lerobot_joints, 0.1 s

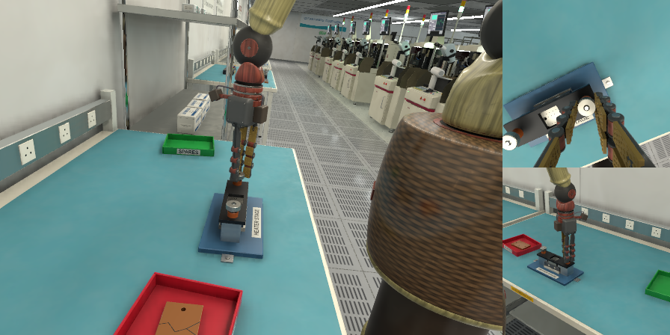R joints -13 19 43 96 -1 21 -165, 506 111 951, 1 0 -100, -3 -100 0, 28. Torso joints 388. Camera 228 767 1257, 33 -86 -38, -91 -39 11
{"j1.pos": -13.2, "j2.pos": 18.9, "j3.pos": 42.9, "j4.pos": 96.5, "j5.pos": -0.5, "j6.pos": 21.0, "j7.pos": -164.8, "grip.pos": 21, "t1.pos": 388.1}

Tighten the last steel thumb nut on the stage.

{"j1.pos": -13.0, "j2.pos": 18.8, "j3.pos": 43.0, "j4.pos": 96.6, "j5.pos": 0.4, "j6.pos": 20.7, "j7.pos": -165.9, "grip.pos": 11, "t1.pos": 388.1}
